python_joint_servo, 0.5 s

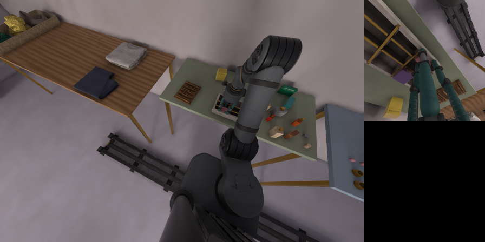R joints -24 13 33 117 -9 34 92, 528 130 58, 0 0 -100, -100 -1 0, 46. Torso joints 759. Base. Camera -2 196 753, 42 20 -89, 43 -90 0
arm.servo_j([-0.423, 0.224, 0.572, 2.051, -0.151, 0.601, 1.603])
arm.gripper.move(0.046)
torso.move(0.759)
base.move(0.000, 0.000, 0.000)

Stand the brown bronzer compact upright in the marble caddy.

arm.servo_j([-0.414, 0.219, 0.513, 2.047, -0.170, 0.674, 1.580])
arm.gripper.move(0.082)
